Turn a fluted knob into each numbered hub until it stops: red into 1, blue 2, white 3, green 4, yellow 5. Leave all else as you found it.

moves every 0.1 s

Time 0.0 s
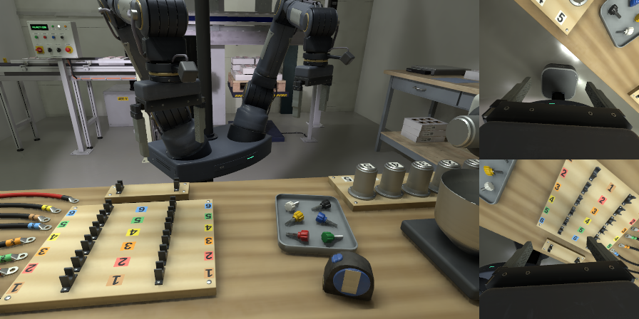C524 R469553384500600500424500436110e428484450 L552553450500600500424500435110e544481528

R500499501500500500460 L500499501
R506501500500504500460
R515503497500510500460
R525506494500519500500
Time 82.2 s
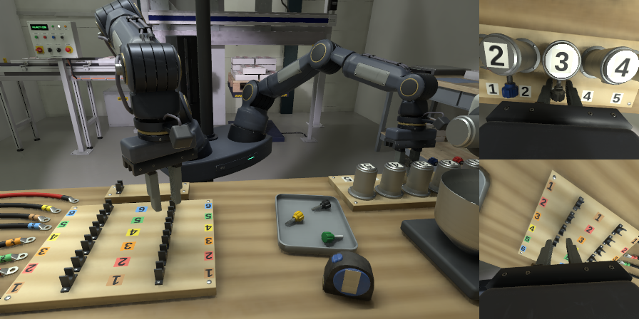C524 R469571360500600500424500435027e434497430 L612587421502599483401500489026e572517498

L497471501
L499482502
L502493503
L502498503
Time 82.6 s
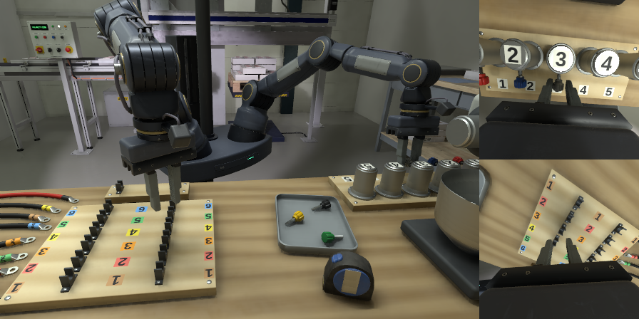C524 R468571360500600500424500435027e434497430 L612580421502598483401500490025e571515499

R500499501
L500500501500500500475
L500500501
hold
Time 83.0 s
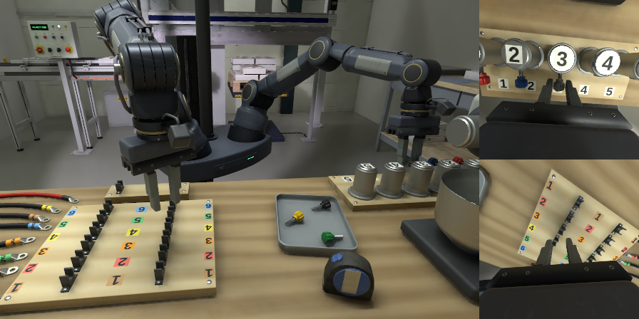C524 R468571360500600500424500435027e434497429 L613580421502599483401500490025e571515498

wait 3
L500499502
hold
hold
L501499502501500493500
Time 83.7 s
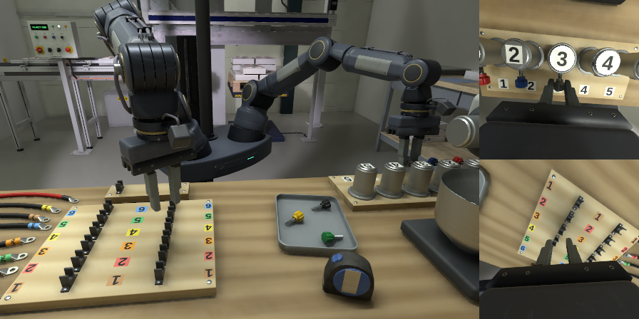C524 R468571360500600500424500435027e434497430 L613580421502599483401500490020e571515499

L501499502501500485500
L501499502502500482500
L501498502502500482500
L501498502502500483500
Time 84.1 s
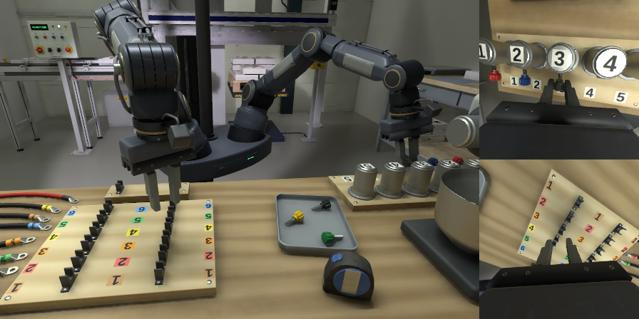C524 R468571360500600500424500435027e434497430 L613580421525596485403523490021e564508499

L501498502502500484510
L501498502502500489500
hold
L499499501
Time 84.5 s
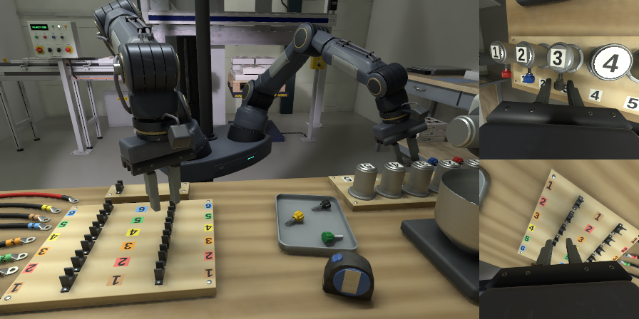C524 R468571360500600500424500435027e434497429 L614579422539591487408538490031e558505498

hold
R500499501
hold
hold
R509499502500498500503 L497493507
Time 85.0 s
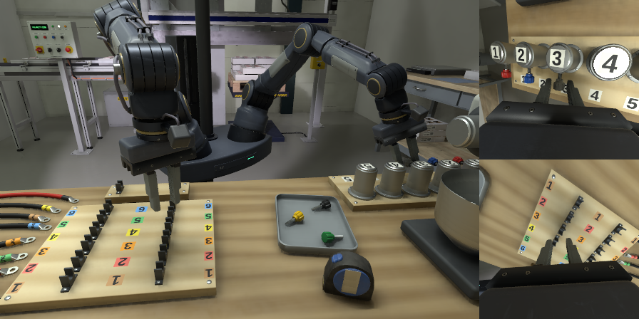C524 R468571360500600500424500435027e434497429 L613580421539591487408538490031e558505497

R521499503499494500500 L494486514
R535499505499488501500 L496480525500500503500
R545500505499483501500 L500479537502500506500
R554501505499476501500 L506480547503499510500
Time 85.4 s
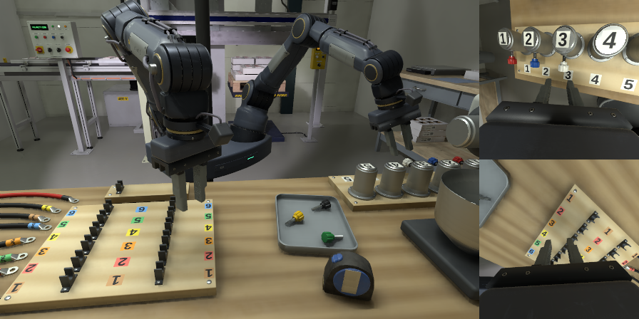C524 R480571361499600499433499426030e441499426 L612573429537592488407536490031e558497507

R557502505498472501500 L509483552504499513500
R561504506497468501500 L513485557505499515500
R560505506497467500500 L514488555505499516500
R559507505498467500500 L515489553505498515500
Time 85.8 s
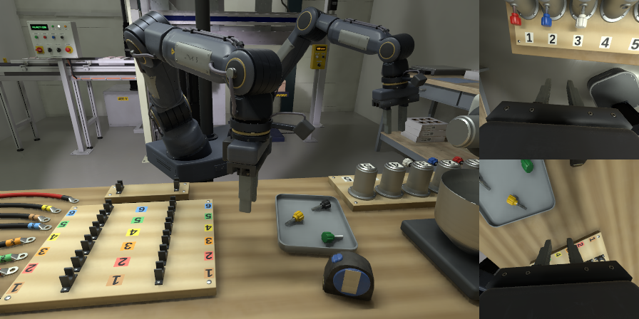C524 R509573363499600496478496403030e454505421 L617566455516599495402515491031e564493521

R558508505498469500500 L515491549504499513500
R556510505497472500500 L513493543503499509500
R553511504497475499500 L510496535502499506500
R545513503498481499500 L506497526
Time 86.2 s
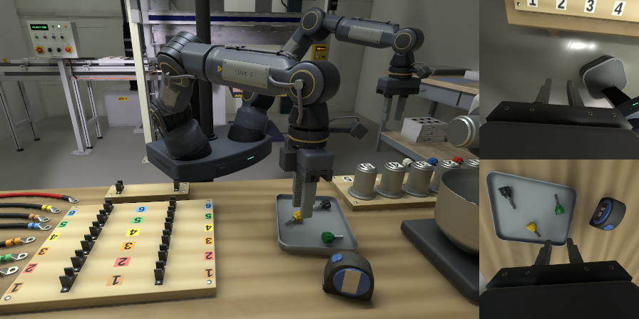C524 R534578364501600493521492403030e472515419 L623563473501600499401501490031e568493529

R534515502499488499500 L504499517501500501500
R520514501499494499500 L501499509
R510512500
R503506500
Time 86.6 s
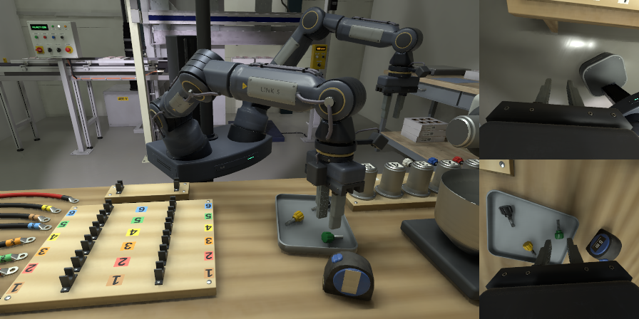C524 R544584365503600492532491406030e481523418 L625563477500600500401500490031e568492532

R500502501500500500500
hold
hold
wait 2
R498499500 L499499500
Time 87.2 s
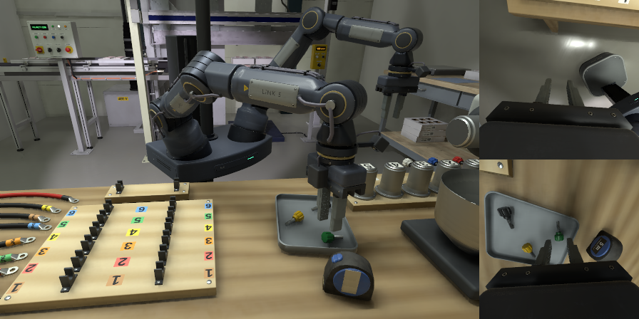C524 R545585365503600492533491406030e481523418 L625563477500600500401500490031e568492532

R497499500
R497499500 L499499500
hold
hold
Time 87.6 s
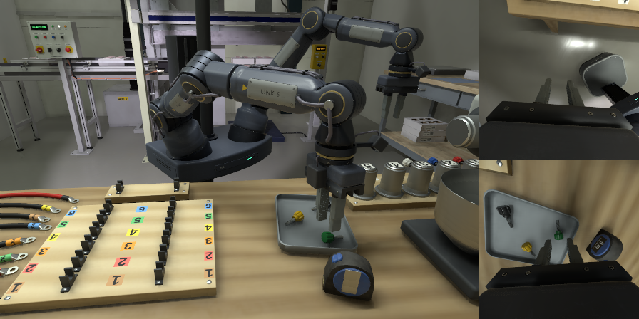C524 R544585365503600492532491406030e481523418 L624563477500600500401500490031e568492532

R500507501500501500500
R501515500500502500500
R501517499
R500515500
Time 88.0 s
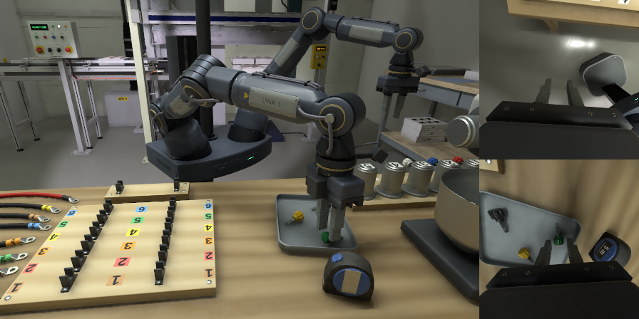C524 R545591364502600492531492405030e481525418 L625563477500600500401500490031e568492532

R499512500
R499507500
R499503501
hold
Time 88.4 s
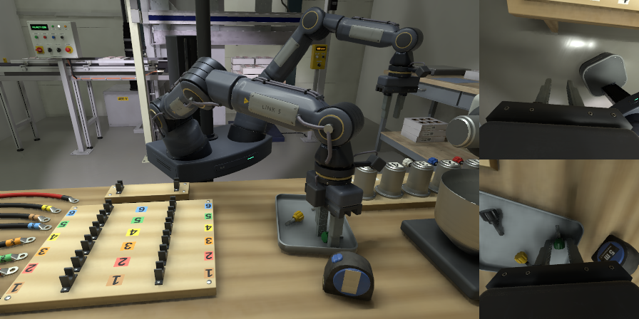C524 R545594364502600492531492405030e481527417 L625563477500600500401500490031e568492532

hold
R499499501500500500470
hold
hold
hold
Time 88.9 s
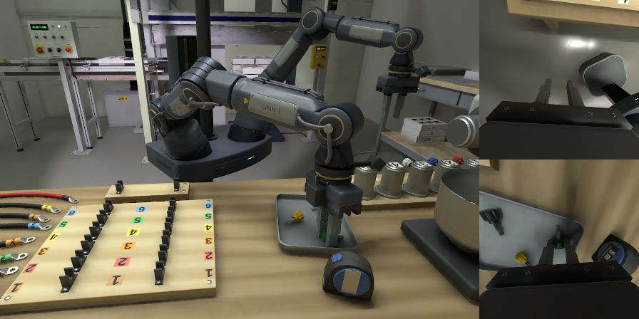C524 R545594364502600492531492405021e481527417 L625563477500600500401500490031e568492532

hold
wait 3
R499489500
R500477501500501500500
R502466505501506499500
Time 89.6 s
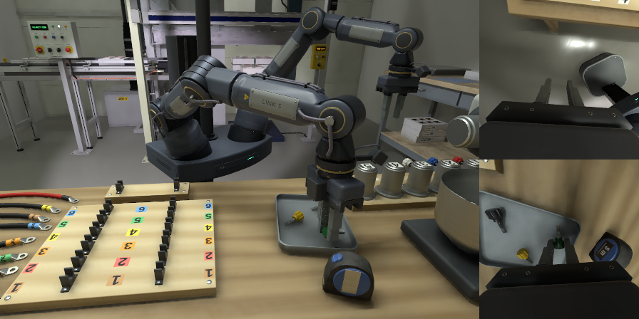C524 R545589364502600492530492405020e482525418 L624563477500600500401500490031e568492532

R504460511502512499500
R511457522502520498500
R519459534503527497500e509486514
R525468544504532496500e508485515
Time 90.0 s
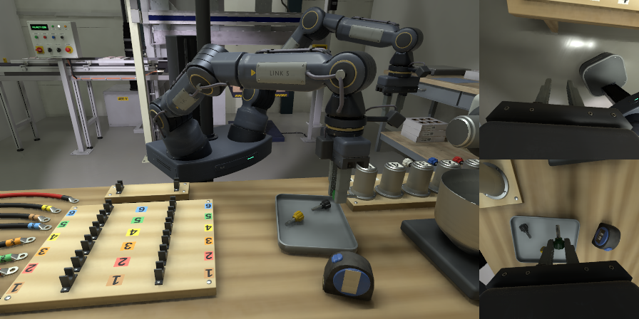C524 R550572373504600494502494400020e485519423 L625563477500600500401500490031e568492532

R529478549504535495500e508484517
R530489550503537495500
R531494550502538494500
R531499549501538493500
